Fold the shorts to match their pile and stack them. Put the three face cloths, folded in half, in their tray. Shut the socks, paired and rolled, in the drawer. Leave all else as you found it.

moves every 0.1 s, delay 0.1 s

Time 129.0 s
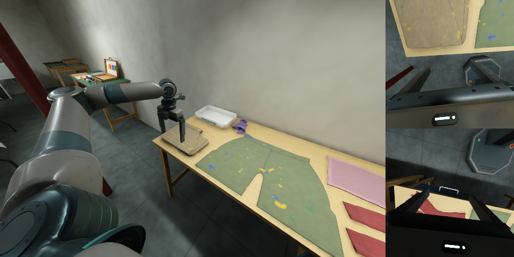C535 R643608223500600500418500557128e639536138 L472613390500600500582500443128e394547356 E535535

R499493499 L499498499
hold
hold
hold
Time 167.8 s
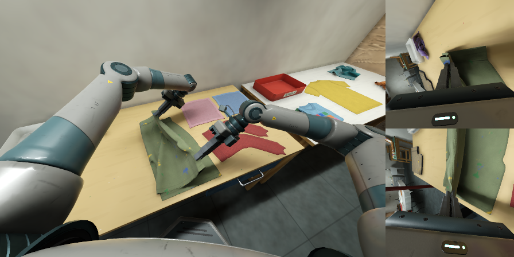C548 R505619315429564470559577524003e632586302 L446632393425564482562577515007e446556347 E505548

R517536506496501510500 L508515502498504511500
R514539505497500508500 L507515501499504509500
R510541504498500506500 L505515501499504507500
R509540503498500505500 L504515501499503506500
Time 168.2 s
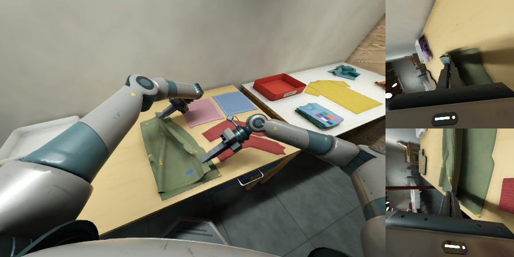C548 R511632317422554468550584520003e635596293 L449637394417554483552584511007e458566345 E505548

R506529502 L502510501
L501506499500502502500
L499501499
R499501498500500500500
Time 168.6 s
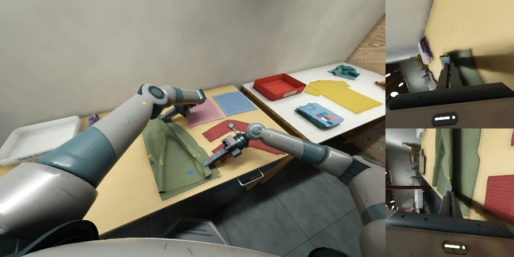C548 R513641318420550467546587519003e635600289 L451641395415550485549587509007e461570344 E505548

hold
R499500499 L499499499
hold
hold
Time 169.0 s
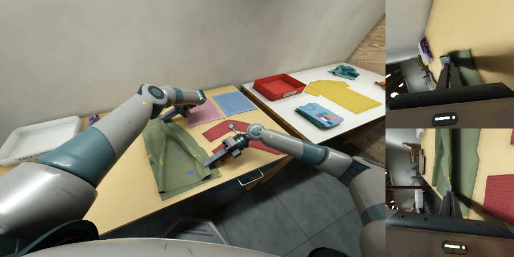C548 R514641318420550467546587519003e635601289 L451641395414550485549587509007e462570344 E505548

hold
R499499499500500500525 L499499498500499499522
hold
hold
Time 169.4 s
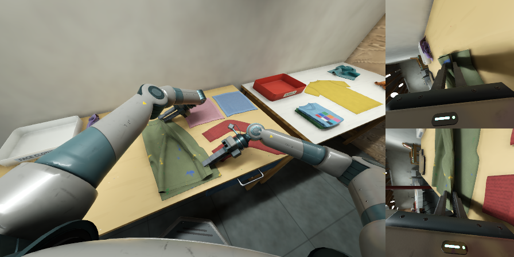C548 R513641318420550467546587519028e635601289 L451641395415550484549586509029e462570344 E505548

L499499498500500500500
hold
hold
hold
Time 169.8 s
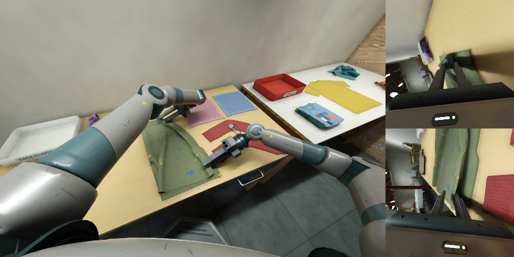C548 R514641318420550467546587519028e635601289 L451641395415550484549587509029e462570344 E505548

hold
R503498501 L501498500
R513496505 L507496502
R524493510 L513494505
R531492512 L518492506
R530491512501500498522 L516492506500500499522
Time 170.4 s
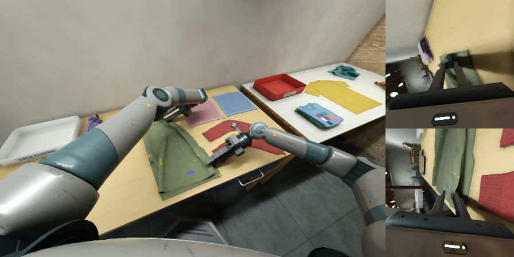C548 R520640321420550467546587519028e638599287 L454640397415550484549587509029e468572342 E505548

R519491508503500494500e508482502 L510491501501500494500
R507490504504500490500e503479510 L502491497502500490500
R499489501506500487500e500476516 L497488494504499486500
R496488501507500484500 L495487492504498482500
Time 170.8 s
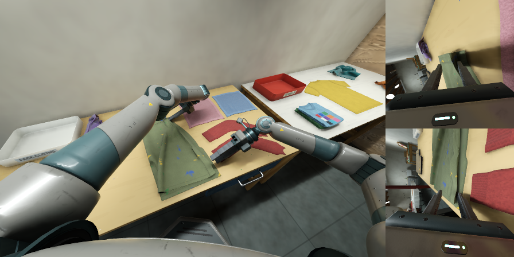C548 R524637323424558469554582522050e639592289 L457637398420557485556582511051e463566344 E505548

R496486501508499481500 L496484491505497480500e440457512
R497484502508499480500 L497483490505497478500e438458508
R497483502508500479500 L498483490505497477500
R497483502509500479500 L498483490505497477500
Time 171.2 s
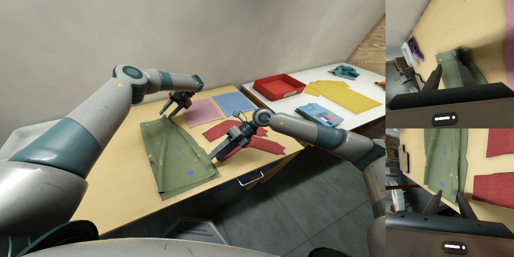C548 R524633324439575475570566529050e637583297 L456633395435575487573566517051e442552347 E505548

R497483502509500479500 L498482491505497477500
R498483502509500479500 L498482491505497477500
R498482502509500479500 L498482491505497477500
R498482502509500479500 L499481492505497477500
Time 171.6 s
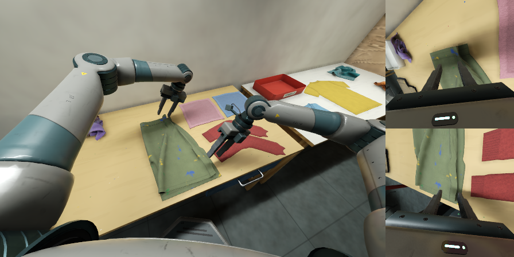C548 R523628325459590483583544535050e631572308 L456628392457590491587544523051e422545345 E505548

R498481502509500479500 L499481492505498478500e446488485
R499481503509500478500 L499480492505498478500
R500480503509500478500 L499480492505498478500
R500480503509500478500 L500480492504497477500
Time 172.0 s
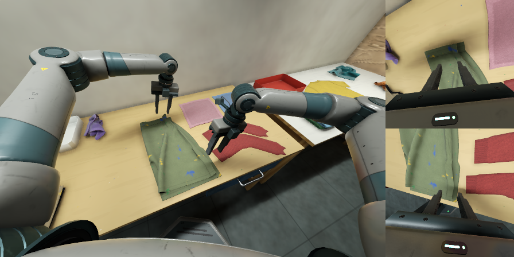C548 R523621326482598493591519538050e619560319 L456621390481598496595519527051e403540340 E505548

R500482502508500481500 L500481493504498479500
R500487501506500487500 L500487495503498486500
hold
hold
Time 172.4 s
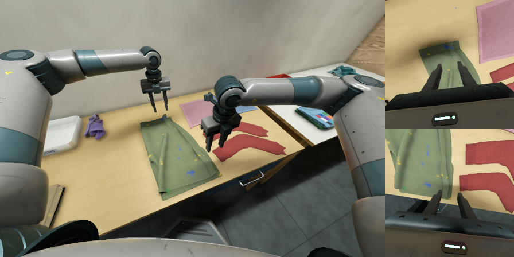C548 R524616327500600501592500538050e609551326 L456617389500600500596500529051e392541334 E505548

hold
hold
hold
hold
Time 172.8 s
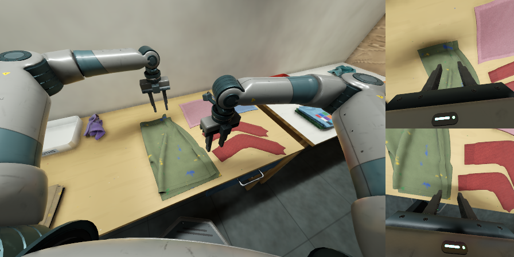C548 R523616327500600501592500538050e608551326 L456617389500600500596500529051e391541334 E505548

hold
R500499499 L499499498
hold
hold
hold
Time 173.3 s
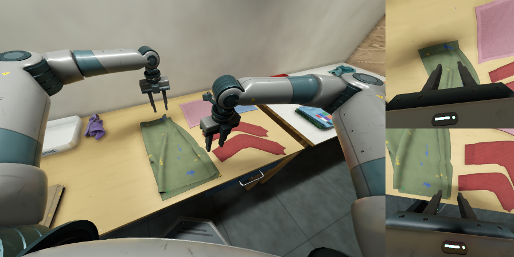C548 R523616327500600501592500539050e608551326 L456617388500600500596500529051e391541334 E505548

hold
R492508506499500500491
R484516513
R477523519e478515510
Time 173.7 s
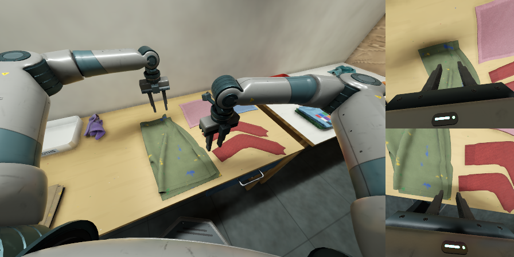C548 R521618329500600500592500538041e605553327 L456616388500600500596500529051e391541334 E505548

R476524521e476514510
R475525521
R475525521
R476525521
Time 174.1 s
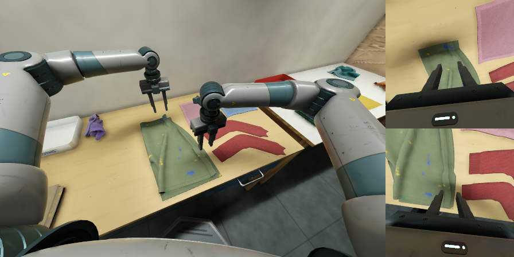C548 R513627336500600499592500539041e597558330 L456617388500600500596500529051e391541334 E505548

R476524521
R476525521
R477525520
R483526514
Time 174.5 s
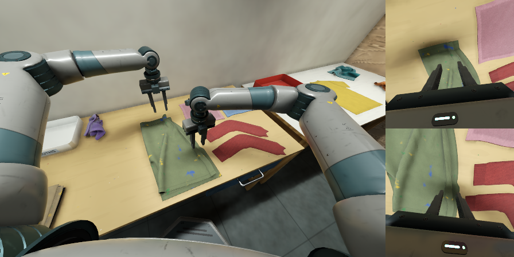C548 R505636343500600499592500539041e588563333 L456617388500600500596500529051e391541334 E505548

R491527507
R497528502
R500527499
R501519499
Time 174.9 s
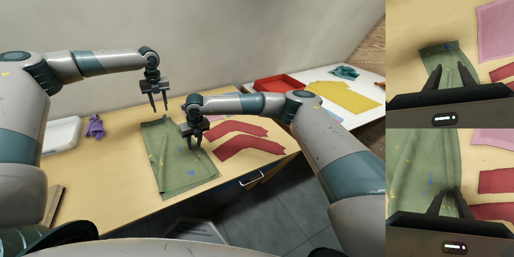C548 R502645345500600499592500539041e586569332 L456617388500600500596500529051e391541334 E505548

R501510499
hold
R501500499500501500490
hold
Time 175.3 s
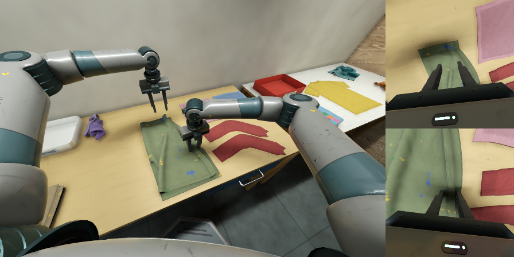C548 R502648345500600500592500538033e586571332 L456617388500600500596500529051e391541334 E505548

hold
hold
R500499499500500500490
hold
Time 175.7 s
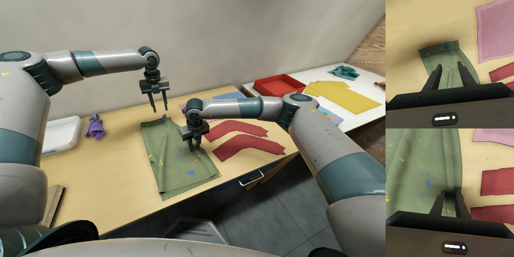C548 R502648345500600499593500538021e585571332 L456617388500600500596500529051e391541334 E505548

hold
R501499499
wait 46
R501499499500500500490
hold
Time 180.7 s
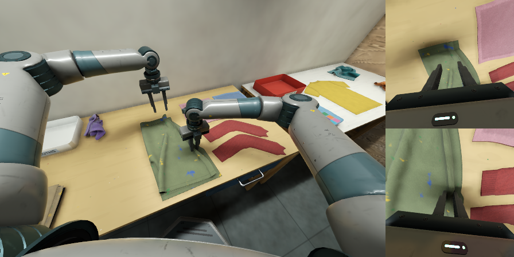C548 R502648345500600499593500538016e585571332 L456617388500600500596500529051e391541334 E505548

hold
R500499499500500500497
hold
R500499499500500501503
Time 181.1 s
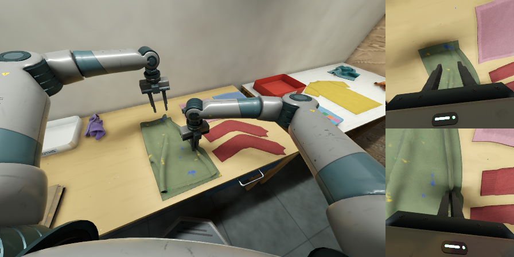C548 R502648345501600499593500538007e585571332 L456617388500600500596500529051e391541334 E505548

hold
hold
hold
hold
hold
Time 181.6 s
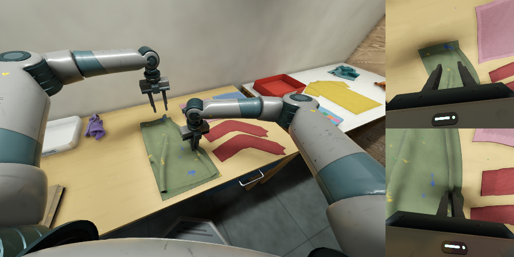C548 R502648345500600499593501538010e586571332 L456617388500600500596500529051e391541334 E505548

hold
R501499499501500500495
R502498500501500500495
hold
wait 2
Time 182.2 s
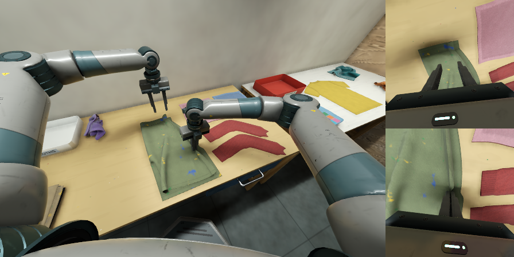C548 R503648346500600500593500538003e586571332 L456617388500600500596500529051e391541334 E505548

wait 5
R504496499498500506500
R507493499495500513500
R510490500492500518500
R511490500492499521500
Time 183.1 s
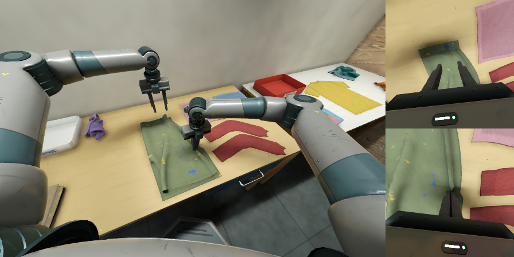C548 R504646346492600497592509538003e594573329 L456617388500600500596500529051e391541334 E505548

R510493501492500520500
R510496501493500519500
R509499500493500518500
R509500500493500518500
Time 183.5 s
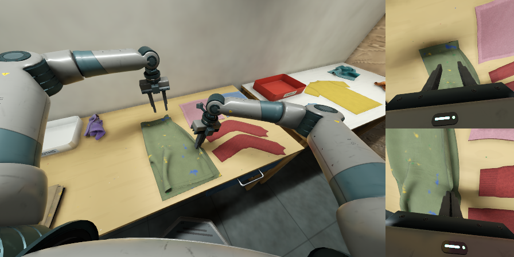C548 R507645346470595488587533536003e607579322 L456617388500600500596500529051e391541334 E505548

R510501500493500518500
R510501501493500518500
R510500501493500518500
R510500501493500517500
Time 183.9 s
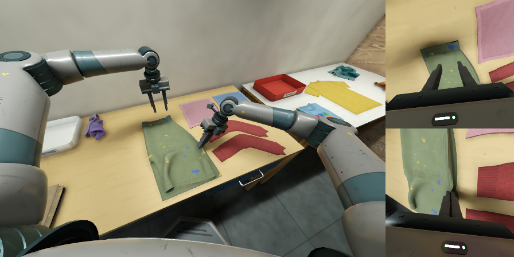C548 R510645347451585480579552533003e616586315 L456617388500600500596500529051e391541334 E505548

R507499500495500512500
hold
hold
hold
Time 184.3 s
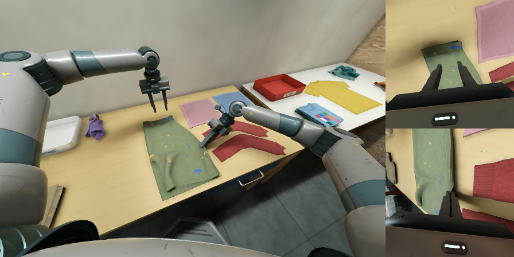C548 R512645347441577475571564530003e619590311 L456617388500600500596500529051e390541334 E505548

hold
hold
R501499499500500500518
hold
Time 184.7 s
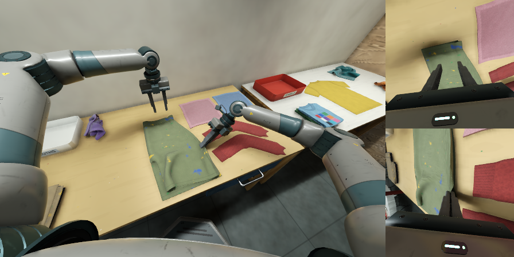C548 R512645347441577475571564530018e619590311 L456617388500600500596500529051e391541334 E505548

hold
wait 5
R501498500
R511490503
R520482507
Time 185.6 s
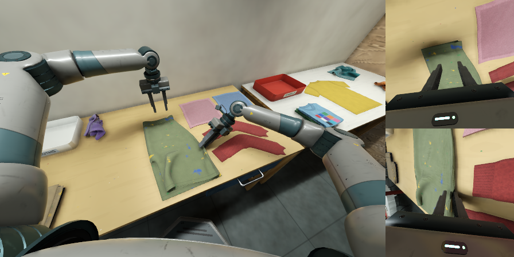C548 R513645347441577475571564530021e619589311 L456617388500600500596500529051e391541334 E505548

R520482507
hold
hold
hold
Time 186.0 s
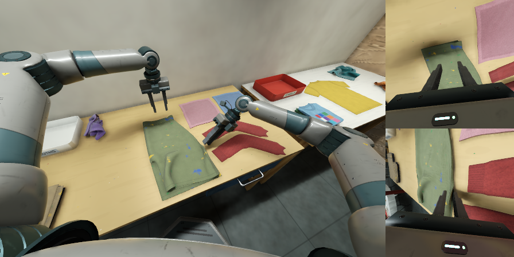C548 R518640349441577475571564530021e622587310 L456617388500600500596500529051e391541334 E505548

hold
hold
R499495500504495498540 L498500490500506500526
R497491502508489496540 L496502481500513500500
R495488503511485494535 L493503474500518500500
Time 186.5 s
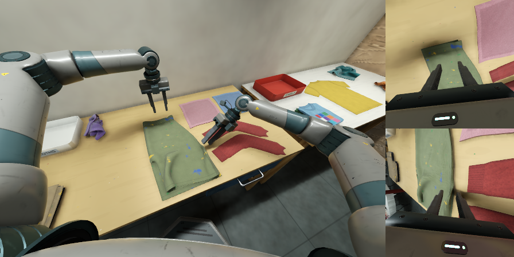C549 R517639350443578475570562535061e621585311 L455617386500600500597500524077e389541333 E505548

R495488503512483494500 L492503471500519500500
R495488503512483494500 L492503471500519500500
R496487504512483494500 L493503471500520500500
R496487504512483494500 L493503471500520500500
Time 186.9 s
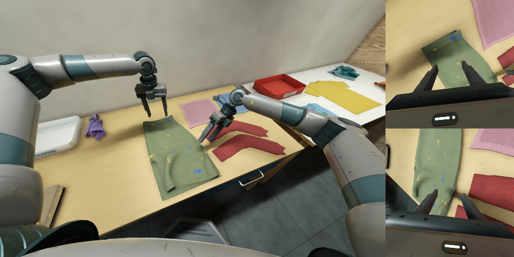C548 R516636351454585476565551556077e616580317 L453619377500600500600500502077e383542329 E505548

R496487504513483494500 L493503471500520500500
R496487504513483494500 L493503470499519500500e486499490
R496487504512483494500 L493503470499519500500e488499491
R496487504512483494500 L494503471500519500500
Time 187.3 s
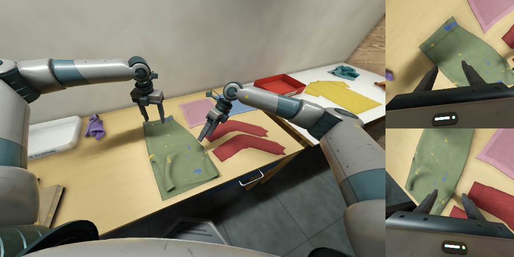C548 R514631353464591481556537574077e611574321 L450620368500600500598500479077e377542325 E505548

R496487504512484494500 L494503471500520500500
R496487505512484494500 L493503471500520500500
R495488505512483494500 L494503472500519500500
R493491503510482494500 L497504475500518500500
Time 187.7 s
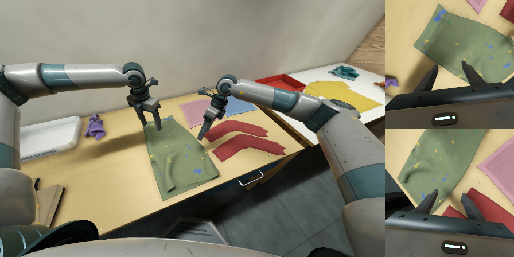C548 R513628355473596488542523588077e607569325 L448621359500600500591500458077e372543321 E505548

R490496500508481495500 L502505479499518500500
R489499499506481495500 L505505481499517501500
R488502498505481495500 L507505483500517501500
R488502499505481495500 L507505483500517500500
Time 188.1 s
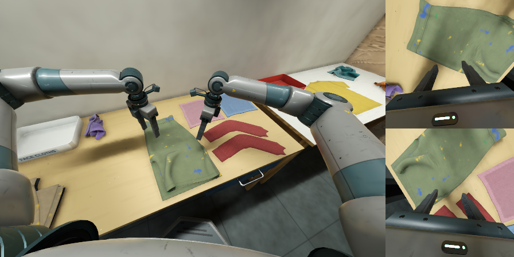C548 R509627355481598491523513596077e600566328 L449623352500600500580500441077e371544321 E505548

R487502499505481495500 L507506483500517500500
R487501499505480495500 L507505482500517500500
R487501498505480495500 L507505482500517500500
R488501498504480495500 L507505483500517500500
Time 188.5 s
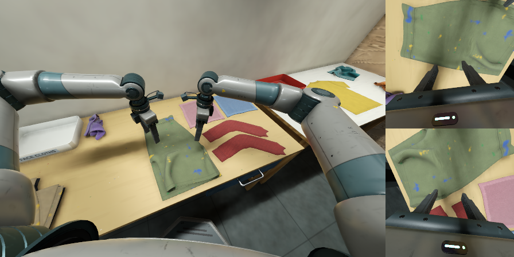C548 R505628355489599493501507600077e592564331 L451625347500600500567500426077e371546321 E505548

R488501499505481496500 L507506483500517500500e504501503
R488501499505481496500e477491507 L507506483500517500500
R487502499505481496500e479491506 L507505483500517500500
R487501499505480495500e476493506 L507505482500517500500
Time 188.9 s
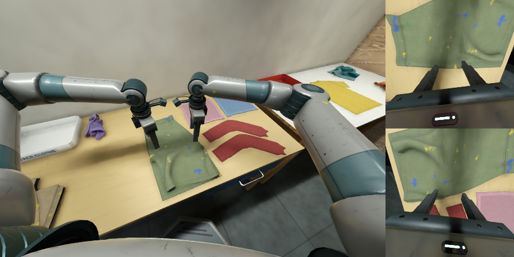C548 R501628355495600496479503598077e585561334 L453628341500600500551500414077e372546322 E505548

R488502499504481495500e478495505 L506505483500516500500
R492500499503487497500e485499503 L505503488500511500500
R496500499e491498502 L503501493
Re498500500
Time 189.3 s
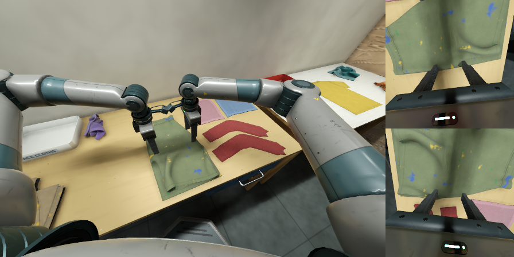C548 R497629355500600500463500593077e580560335 L455629337500600501539500408077e373546322 E505548

R501499499501499500500
L501499499
hold
R500499499500500500500
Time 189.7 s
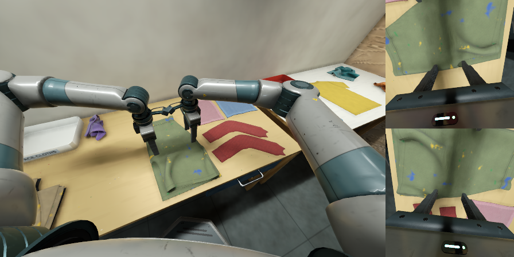C548 R497630355500600500462500592077e580561335 L455630337500600500538500408077e373547322 E505548

hold
R501499499
L502499500
hold
hold
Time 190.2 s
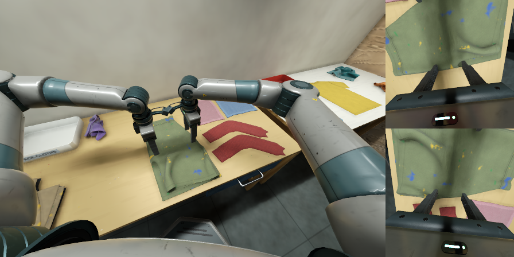C548 R497630355500600500462500592077e580561335 L455630337500600500538500408077e373547323 E505548

L502499499
hold
hold
R501511498 L500510498
R501522498 L499521498
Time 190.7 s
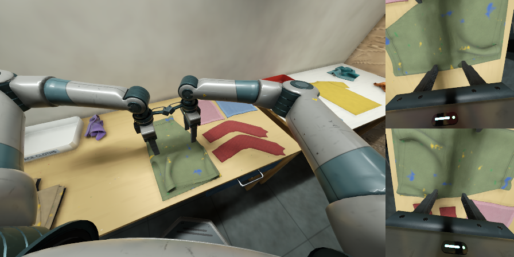C548 R497630355500600500462500592077e580561335 L455630338500600500538500408077e373548323 E505548

R501531498 L498531498
R501534499 L498533498499501500500
R502534500 L498534498
R502533499 L499532498
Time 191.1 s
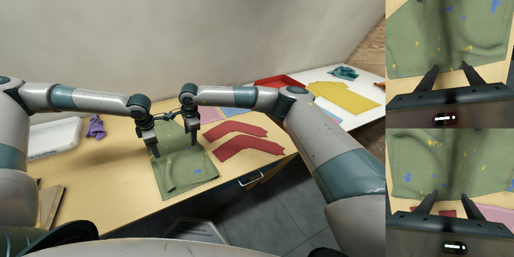C548 R497640355500600500462500593077e579568334 L454640337500600500538500407077e374554323 E505548

R501523499 L499523498
hold
hold
hold
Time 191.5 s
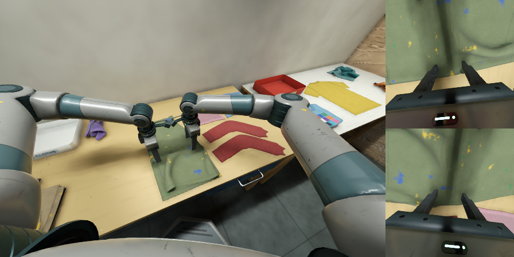C548 R497648355500600500462500592077e579571333 L454648337500600499537499407077e374558323 E505548

L501499499
hold
R501500499
R501501499 L501501499
R501502499 L501502499
R501503499 L501503499
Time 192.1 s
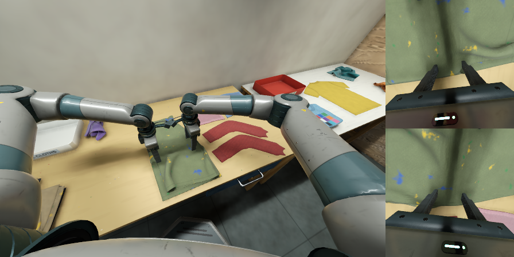C548 R497648355500600500462500592077e579572333 L454648337500600499537499407077e374558323 E505548

R501503499 L501503499
R501503499 L501503499
R501503499 L501503499
R501503499 L501503499
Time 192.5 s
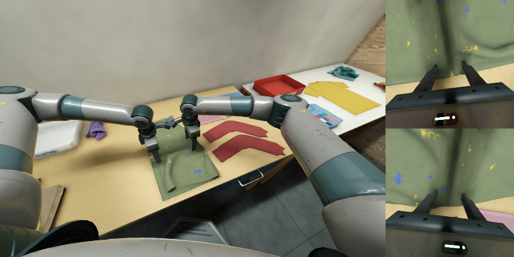C548 R498650355500600500462500592077e579572333 L454649337500600499537499407077e374559323 E505548

R501503499 L501503499
R501503499 L500503499
R501503499500500500491 L500502499500500500492
R501503499 L501502499
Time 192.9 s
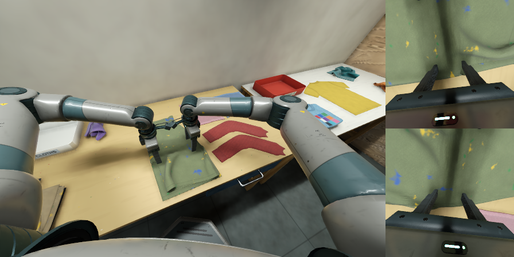C548 R498651355500600500462500592077e579573333 L454651337500600499537499407074e374560323 E505548

L501502499
hold
R501503499500500500495 L501502499500500500494
hold
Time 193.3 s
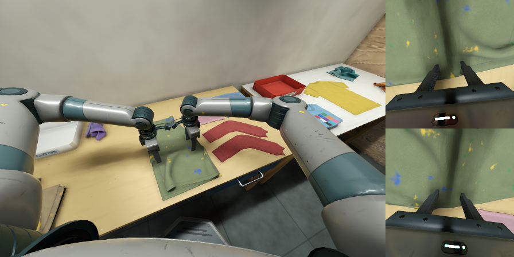C548 R498651355500600500462500592064e579573334 L454651337500600500537500407063e374560323 E505548

R501502499
hold
R501502499500500500492 L500501499500500500493
hold
